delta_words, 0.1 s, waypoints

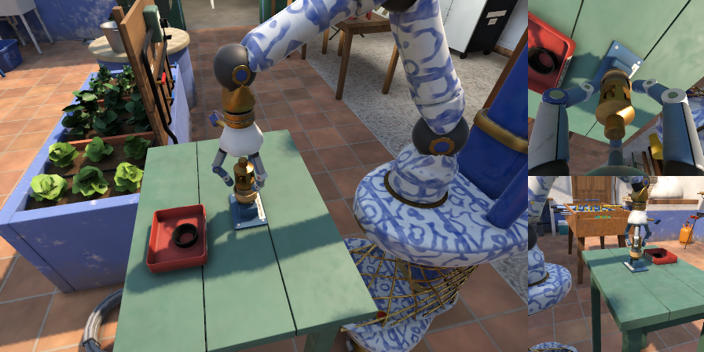R -54 430 470, 0 100 0, 97 0 24, 52, tips 0 -34 147, 30 17 146, -30 17 146. Base. Camera 1359, -2 67 74, 100 2 0

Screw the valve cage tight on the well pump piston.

R right 0 tipaway 0 close 1t500501500i499500500m500500500 B501499500
